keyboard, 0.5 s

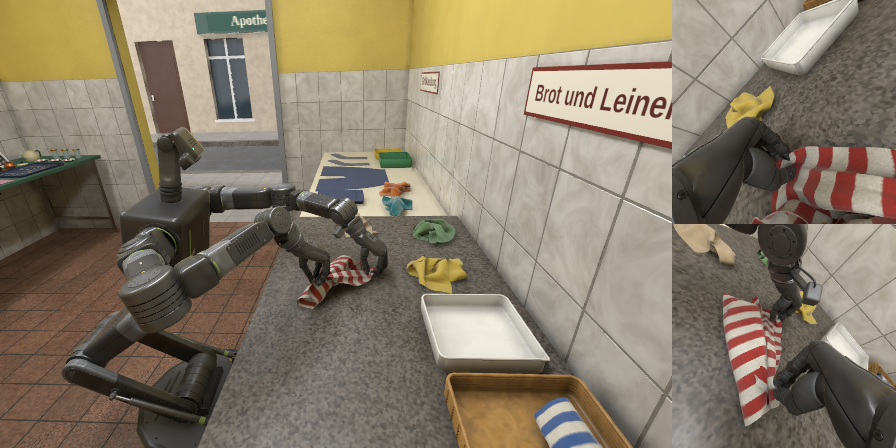R -73 521 794, -1 100 0, 94 1 34, 0, tips 15 35 124, 22 47 125, 6 48 126, -12 47 122, -28 49 109. L 106 588 921, 0 100 0, -94 0 35, 8, tips 15 -31 125, 21 -53 126, 4 -54 126, -12 -55 122, -27 -56 109. Base. Camera 604, -1 41 91, 100 3 0

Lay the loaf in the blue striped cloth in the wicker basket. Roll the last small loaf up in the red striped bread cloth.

L> x8 thumb 1 -17 -5 index -1 9 -3 middle 0 6 -1 ring 0 6 0 little 0 4 0
